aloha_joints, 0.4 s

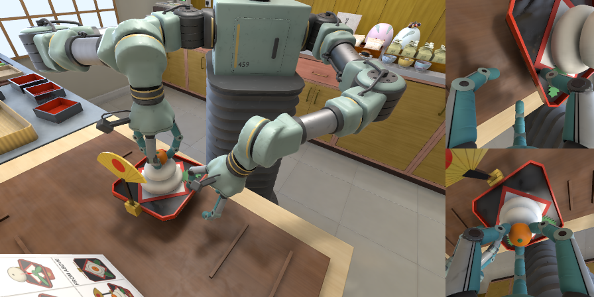R joints 86 58 -78 121 134 -122 -74, 415 -283 163, 1 0 -100, -100 2 -1, 33, tips 0 -25 145, 22 13 145, -20 12 145. L joints 84 0 -97 74 -94 72 -68, 459 -174 69, -21 -43 -88, -39 -79 47, 78, tips 0 47 147, 41 -23 147, -41 -24 147. Torso joints 343. Base. Camera 816 -183 515, -77 10 -63, 8 100 5
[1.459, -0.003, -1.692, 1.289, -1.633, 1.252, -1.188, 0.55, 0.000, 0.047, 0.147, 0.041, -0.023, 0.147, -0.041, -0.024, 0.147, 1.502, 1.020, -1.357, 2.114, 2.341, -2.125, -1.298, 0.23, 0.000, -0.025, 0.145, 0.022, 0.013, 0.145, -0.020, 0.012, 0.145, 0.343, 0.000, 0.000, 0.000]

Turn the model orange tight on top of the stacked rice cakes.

[1.480, 0.012, -1.687, 1.341, -1.649, 1.243, -1.106, 0.55, 0.000, 0.048, 0.147, 0.041, -0.024, 0.147, -0.041, -0.024, 0.147, 1.510, 1.019, -1.361, 2.112, 2.352, -2.128, -1.295, 0.28, 0.000, -0.029, 0.145, 0.026, 0.014, 0.145, -0.023, 0.013, 0.145, 0.343, 0.000, 0.000, 0.000]
